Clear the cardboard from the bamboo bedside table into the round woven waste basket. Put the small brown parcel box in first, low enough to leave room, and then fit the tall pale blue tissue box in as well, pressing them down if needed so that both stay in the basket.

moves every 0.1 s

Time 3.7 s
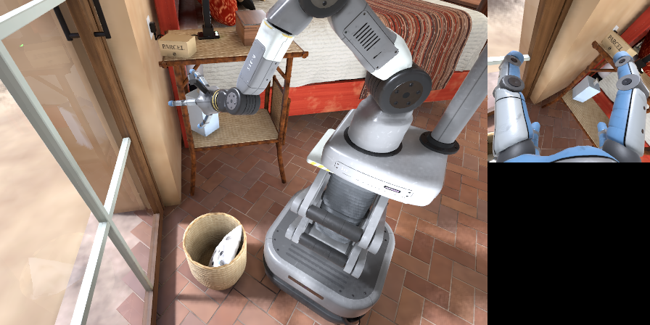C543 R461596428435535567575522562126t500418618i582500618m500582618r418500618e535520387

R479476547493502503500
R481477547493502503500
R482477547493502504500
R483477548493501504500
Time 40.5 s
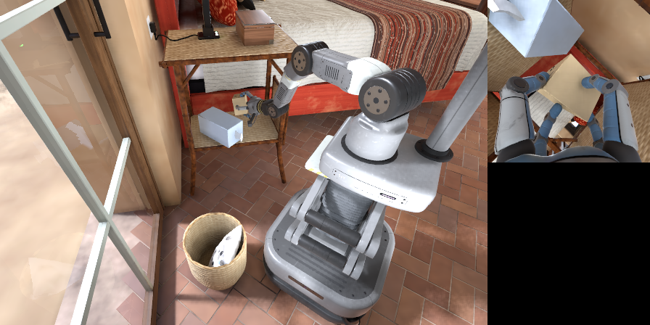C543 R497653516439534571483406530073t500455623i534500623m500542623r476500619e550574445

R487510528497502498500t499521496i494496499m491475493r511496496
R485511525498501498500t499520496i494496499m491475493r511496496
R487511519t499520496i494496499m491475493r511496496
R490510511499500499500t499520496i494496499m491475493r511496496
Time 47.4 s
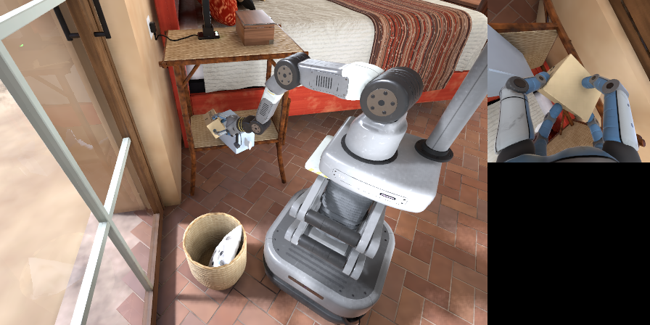C543 R470662483422538550454411495073t500455623i534500622m500542623r476500619e537580434

R498511477510484496500i494495499m491476493r511495496
R499511477510484495500i494495499m491476493r511495496
R499512477510484495500i494495499m491476493r511495496
R500512477511484496500i494495499m491476493r511495496
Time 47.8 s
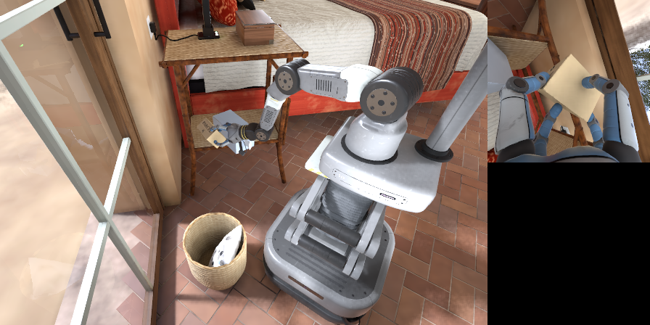C543 R470668473414537536452417471073t500455623i534500622m500542623r476500619e538584434

R500511477511484496500i494495499m491476493r511495496
R500511477510485496500i494494499m491476493r511495496
R499511476510484496500i494494499m491476493r511495496
R499511476510484496500i494494499m491476493r511495496
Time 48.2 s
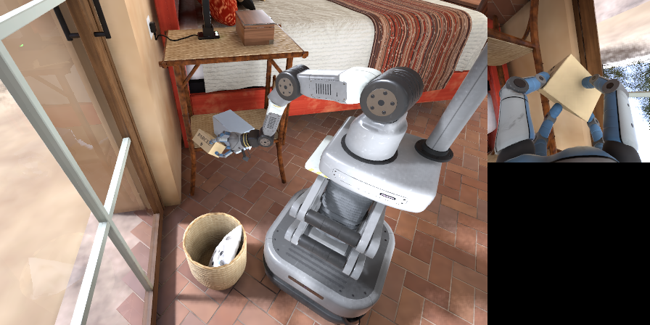C543 R469673463410538521457427447073t500455623i534500622m500542623r476500619e538588434

R500511477510484496500i494494499m491476493r510495496
R501511477510484496500i494494499m491476493r511495496
R501511476510484496500i494494499m491476493r511495496
R501511476510485497500i494494499m491476493r511495496
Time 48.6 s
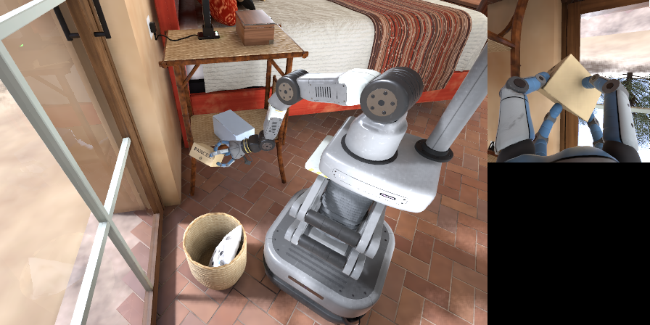C543 R469679452409542505468439428073t500455623i534500622m500542623r477500619e539591433

R501511477510484497500i494494499m491476493r510495496
R501511477510484496500i494494499m491476493r510495496
R501511477510484496500i494494499m491476493r511495496
R501511477510484497500i494494499m491476493r511495496
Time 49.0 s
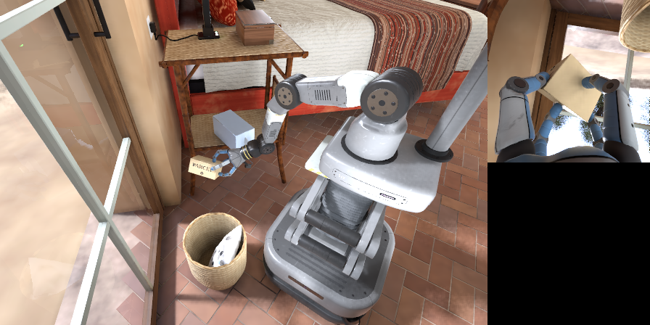C543 R470685441413548490484453413073t500455623i534500622m500542623r477500619e538594431

R502511477510484497500i494494499m491476493r511495496
R502511477510484496500i494495499m491476493r510495496
R501511478510484497500t499521495i494495499m491476493r510495496
R502511478510484497500t499521495i494495499m491476493r511495496
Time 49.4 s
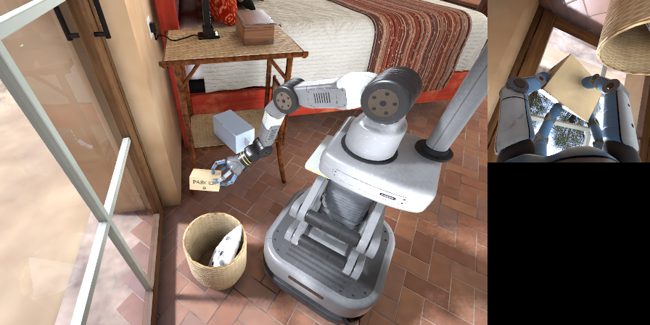C543 R471691431419555478504467406073t500455623i534500622m500542623r477500619e537596428

R503511478509485497500t499520496i494495500m491476493r511495496
R502512478510485497500t499520496i494495500m491476493r511495496
R502512478510484496500t499520496i494495500m491476493r511495496
R502512479510484496500t499521495i494495499m491476493r510495496
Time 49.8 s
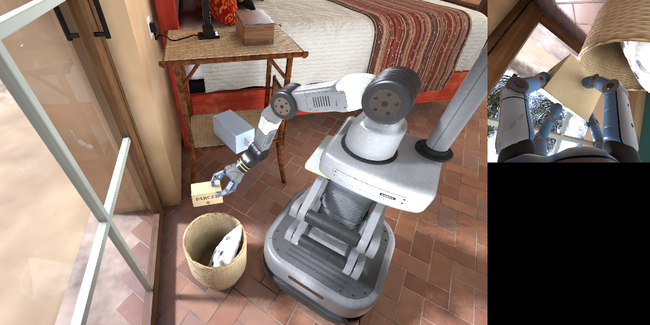C543 R472696422428562470522479405073t500455623i534500622m500542623r477500619e534598424

R503512479510484497500t499521495i494495499m491476493r510495496
R503512479510484497500t499521496i494495499m491476493r511495496
R503512480510484497500t499520496i494495499m491476493r511495496
R503513480510484497500t499520496i494495499m491476493r511495496
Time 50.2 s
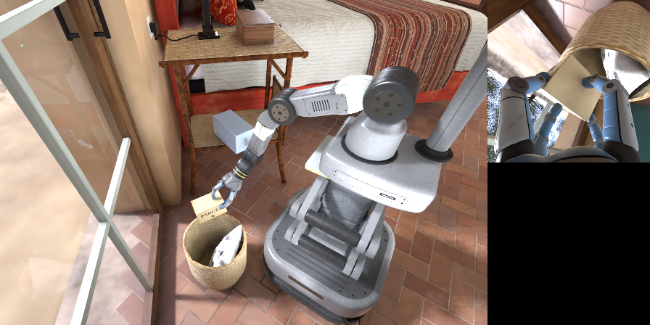C543 R473703412441572463547494412073t500455623i534500622m500542623r477500619e532600419

R503514480510485497500t499521495i494495499m491476493r511495496
R503515480511485497500t499521495i494495499m491476493r511495496
R503515481511485497500t499521495i494495499m491476493r511495496
R503515482511485498500t499520496i494495500m491476493r511495496
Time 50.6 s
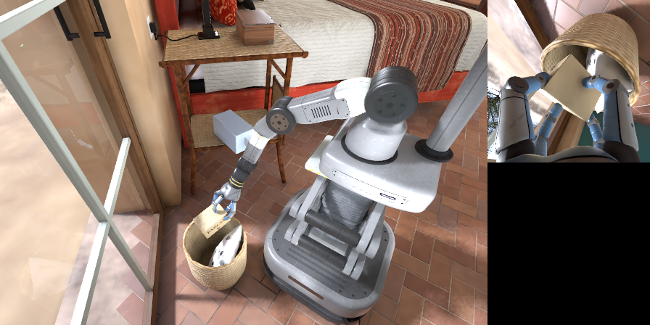C543 R475710403454581464566504425073t500455623i534500622m500542623r477500619e530604411

R503515483511485498500t499520496i494495500m491476493r511495496
R504516483512486498500t499521496i494495500m491476494r511495496
R505516483512487498500t499521495i494495499m491476493r511495496
R505515485510488499500t499521495i494495499m491476493r511495496
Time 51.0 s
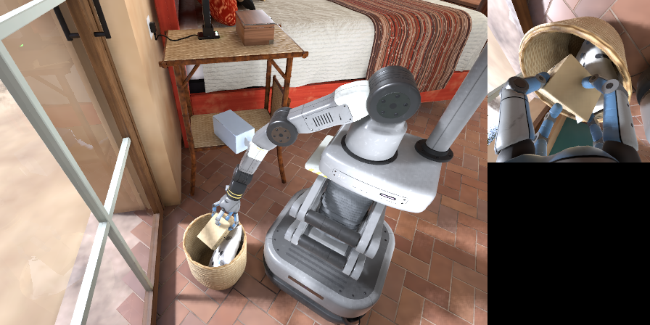C543 R477718395464589471581514443073t500455623i534500623m500542623r477500619e530609403

R504511489508490499500t499521495i494495499m491476493r511495496
R503507493506493500500t499521495i494495499m491476493r511495496
R502504496t499521496i494495499m491476493r511495496
Rt499521496i494495499m491476493r511495496
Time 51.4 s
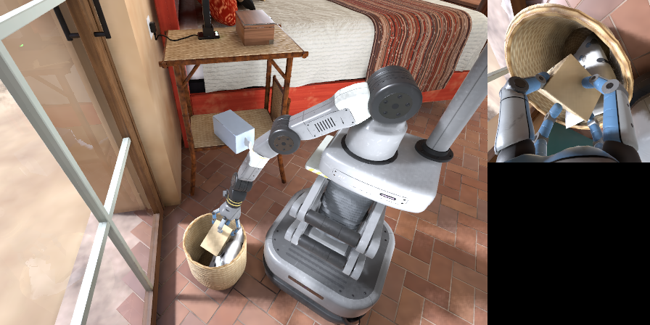C543 R478722392467591475586519453073t500455623i534500622m500542623r477500619e531612399

Rt499521496i494495499m491476493r511495496
Rt499521495i494495499m491476493r511495496
R500498500t499521495i494495499m491476493r511495496
Rt499521495i494495499m491476493r511495496
Rt499521495i494495499m491476493r511495496
Ri494495499m491476493r511495495
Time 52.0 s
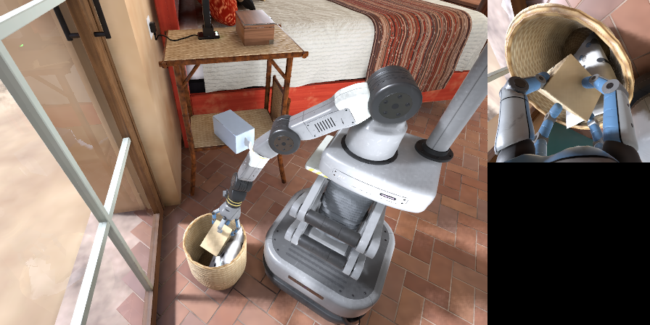C543 R478722392467591475586518453073t500455623i534500622m500542623r477500619e531611399

R500500500t499515498i496497500m495482496r508497497
Rt500504500i499499500m498495500r502499500
Rt500499500i501500500m500501500r499500500
R501499500t500497500i504500500m500503500r497500501
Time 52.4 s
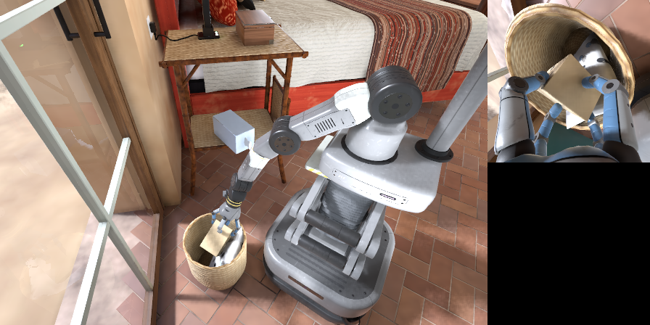C543 R478722392467591475587518453077t500453623i535500622m500544623r476500619e531612399

Rt500495500i507500500m500505500r493500501
Rt500486499i520500500m500515499r472500503
Rt500485499i518500501m500511500r473500503
Rt500489499r477500502
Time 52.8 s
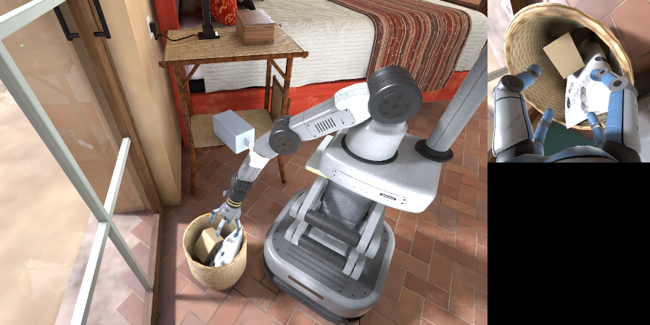C543 R478722392467591475587518453103t500439622i552500623m500555623r453500623e531612399

Rt500502500i506500500
Rt500507501
hold
Rr498500500
hold
Rr499500500
hold
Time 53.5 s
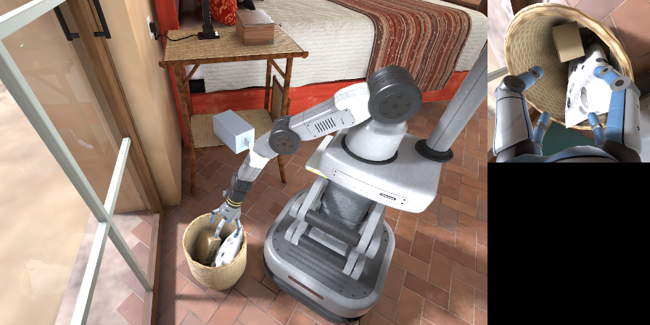C543 R478722392467591475587518453098t500444623i555500623m500556623r444500623e531612399

R500497500
R499488500500500498500
R499478502499501496500t500493500i508500500m500507500r493500500
R500470510498505496500t500486501i518500500m500517500r483500500
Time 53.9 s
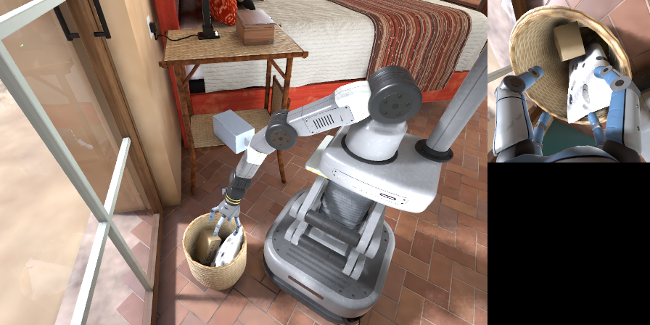C543 R478718392469592475587516453101t500443623i557500623m500557623r443500623e527606400

R501467519497509497500i516500500
R501473528497514498500t500490499
R501481534497517500500
R502484536496519501500
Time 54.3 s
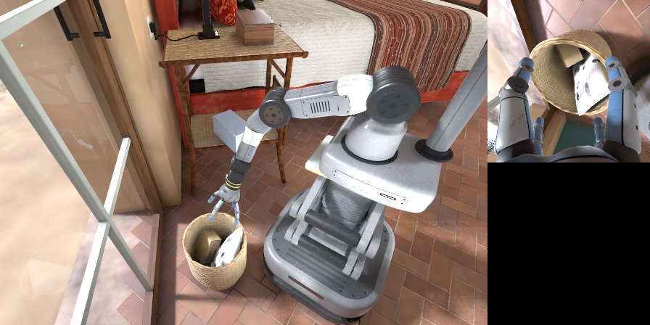C543 R478707402468592476578512439126t500429624i573500623m500573623r428500623e524593408

R503484536496519502500
R503484537497519502500
R504484537498519502500
R505485535498519503500
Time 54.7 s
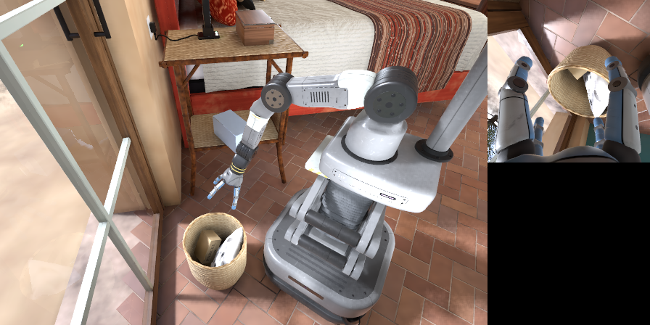C543 R478700418459589482557509418126t500427623i573500623m500573623r427500623e526586418

R505485535498519503500
R505484536498519503500
R506485535499518504500
R508485535499518504500
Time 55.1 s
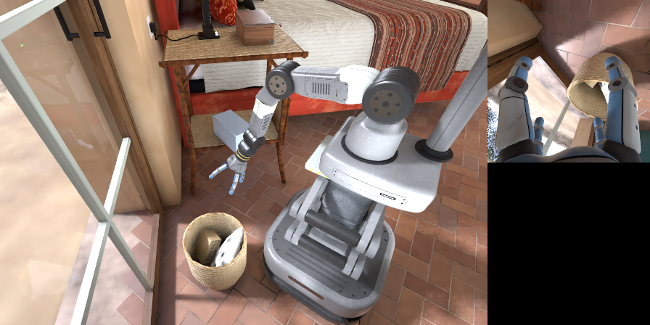C543 R481693436450586493528509404126t500427623i573500623m500573623r427500623e530581426

R509485535499519504500
R509486534499519504500
R509486535500519505500
R511487534500518505500
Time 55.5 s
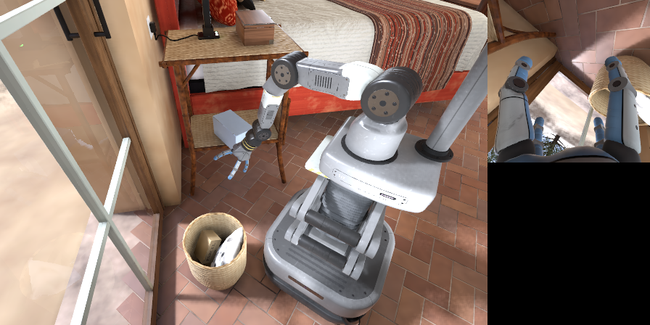C543 R485687452444583507499508400126t500427623i573500623m500573623r427500623e535577432

R511487533501518504500
R512489532501519504500
R514490532501519505500
R515492531501519505500
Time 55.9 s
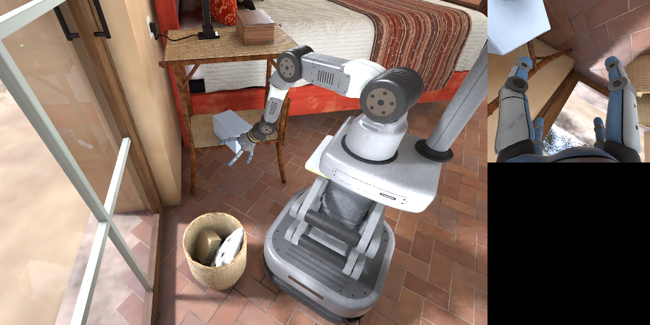C543 R490682467443579523471507405126t500427623i573500623m500573623r427500623e539574437

R515494530502519505500
R515497528502519504500
R516501526502519504500
R516506524502518505500
